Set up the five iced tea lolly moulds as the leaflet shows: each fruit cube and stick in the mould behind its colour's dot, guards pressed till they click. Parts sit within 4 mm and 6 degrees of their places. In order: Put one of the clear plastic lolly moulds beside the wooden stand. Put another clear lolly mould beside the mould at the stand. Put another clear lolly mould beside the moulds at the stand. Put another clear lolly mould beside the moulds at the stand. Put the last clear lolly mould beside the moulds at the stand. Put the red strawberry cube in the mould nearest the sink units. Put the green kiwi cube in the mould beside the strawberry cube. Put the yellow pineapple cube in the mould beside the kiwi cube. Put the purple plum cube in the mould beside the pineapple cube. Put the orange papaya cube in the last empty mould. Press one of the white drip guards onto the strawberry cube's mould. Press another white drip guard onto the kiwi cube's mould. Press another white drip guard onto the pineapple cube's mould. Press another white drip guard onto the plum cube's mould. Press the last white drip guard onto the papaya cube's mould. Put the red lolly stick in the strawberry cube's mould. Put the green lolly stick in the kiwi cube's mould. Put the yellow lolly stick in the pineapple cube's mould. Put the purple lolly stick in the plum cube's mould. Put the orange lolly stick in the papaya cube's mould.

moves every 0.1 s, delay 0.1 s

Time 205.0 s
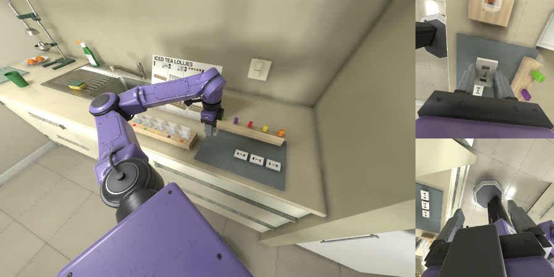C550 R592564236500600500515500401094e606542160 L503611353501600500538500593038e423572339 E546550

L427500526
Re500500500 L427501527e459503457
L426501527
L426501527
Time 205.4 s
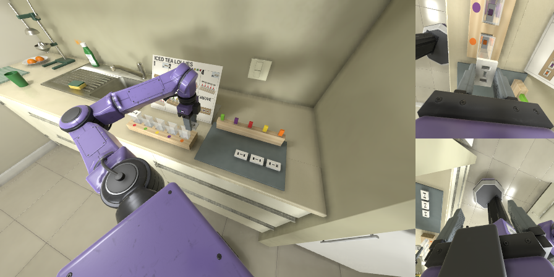C550 R592564236500600500515501401094e606542160 L480611362501600500538500593038e408574326 E546550

L426501527
L426501528
L426501528
L426500528e488493475
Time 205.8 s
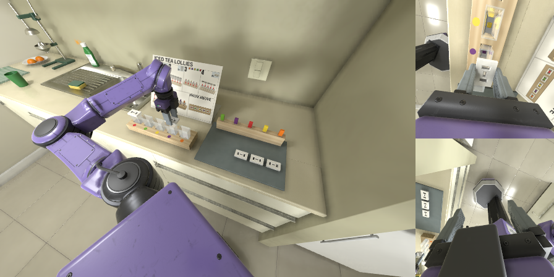C550 R592564236500600500515501401094e606542160 L457612370501600500538500593038e399574314 E546550

L426500527e490491478
L429501526
L435502524
L450504519
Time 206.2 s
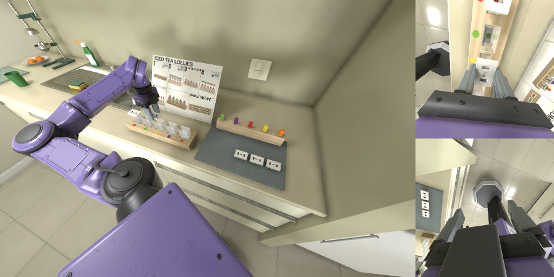C550 R592564236500600500515501401094e606541160 L435612379501600499538500593038e396572306 E546550

L465507513
L481507507
hold
hold
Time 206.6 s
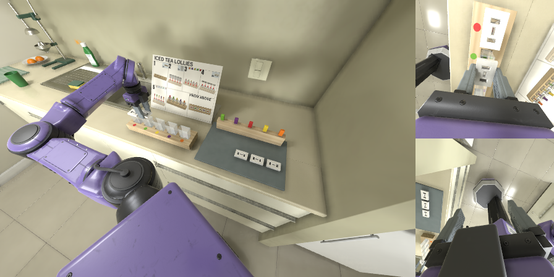C550 R592564236500600500515500401094e606541159 L424614383500600500538500593038e395571305 E546550

hold
hold
L500503500
L500507501
L500510500
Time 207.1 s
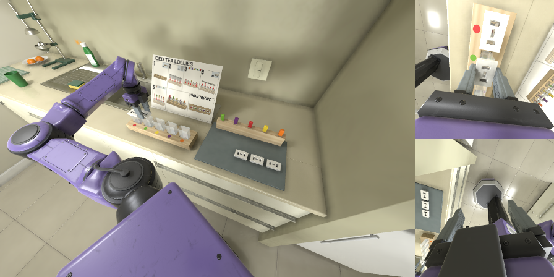C550 R592564236500600500515500401094e606541160 L423614383500600500538500593038e395572305 E546550

L500511500
L500510500
L500510500
L500508500
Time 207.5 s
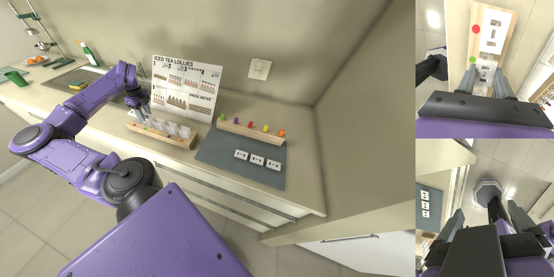C550 R592564236500600500515500401094e606541160 L423618383500600500538500593038e395573305 E546550

L500508500
hold
hold
L500505501
L500501501
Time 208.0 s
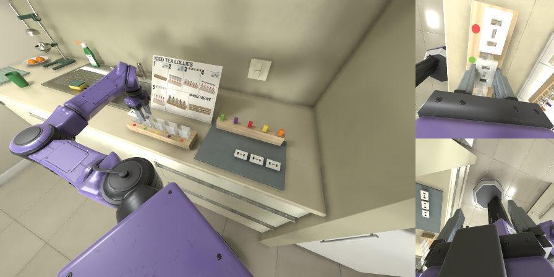C550 R592564236500600501515501401094e605542160 L423618384500600501538500593038e395573305 E546550

L500495500
L500488500
L500485500
L500485499
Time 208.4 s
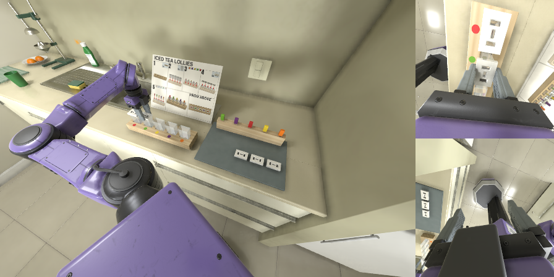C550 R592564236500600500515500401094e606541159 L423616383500600500538500593038e395573304 E546550

L500490499
hold
hold
hold
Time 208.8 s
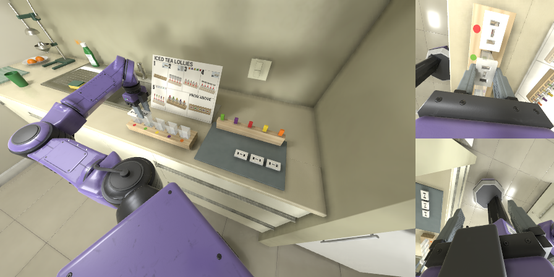C550 R592564236500600500515500401094e606541160 L423613383500600500538500593038e395572305 E546550

hold
hold
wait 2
L500505500
L500510500
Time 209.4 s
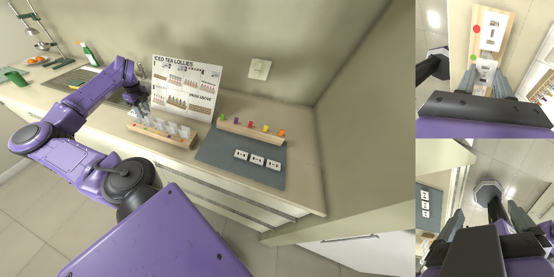C550 R592564236500600500515500401094e606541160 L423613383500600500538500593038e395572305 E546550

L500513500
L500513500500500500518
L500510500
hold
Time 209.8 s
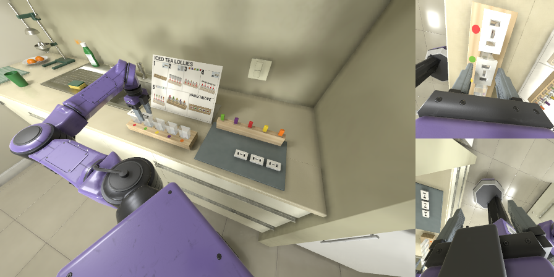C550 R592564236500600500515500401094e606541160 L423617383500600500538500593056e395573305 E546550

hold
L500500500
L501494500
L502486499
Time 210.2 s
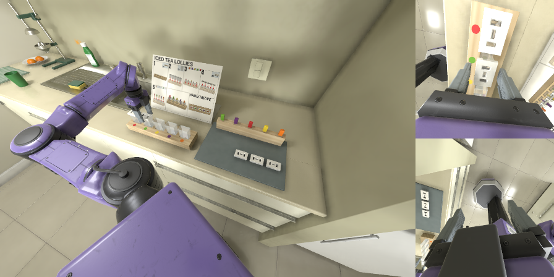C550 R592564236500600500515500401094e606541160 L423618383500600500538500593056e395573305 E546550

L507473497
L514463494e502486503
L528463489
L541469484
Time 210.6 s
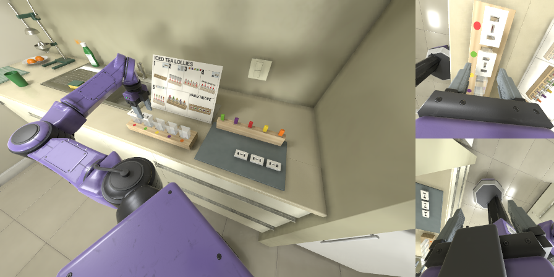C550 R592564236500600500515500401094e606541160 L426610382500600500538500593056e395571305 E546550

L554483479
L561496477
L565506475
L567511475
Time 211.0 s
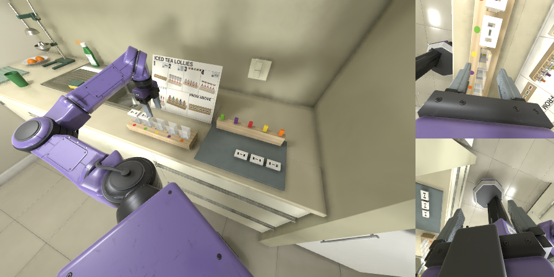C550 R592564236500600500515500401094e606541160 L442605376500600500538500593056e396570308 E546550

L568513474
L568513474
L568514473
L568514473
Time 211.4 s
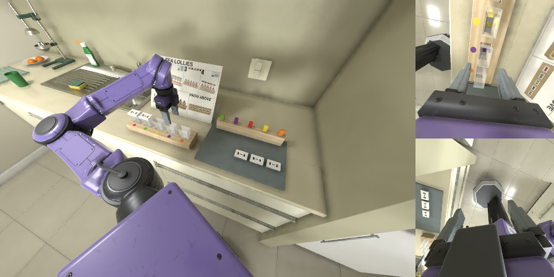C550 R592564236500600500515500401094e606541160 L463609368499600500538500593056e400573315 E546550

L567514473
L567514474
L567514474
L568514474
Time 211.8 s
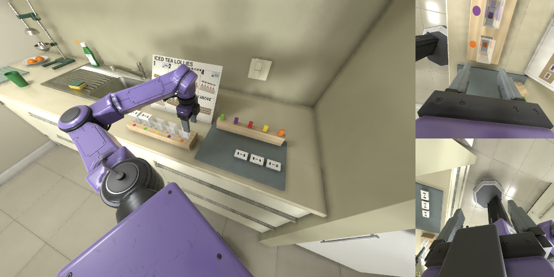C550 R592564236500600500515500401094e606541160 L484613360499600500538500593056e408574326 E546550

L568514474
L568514474
L568514474e555499535
L568514473e559502532
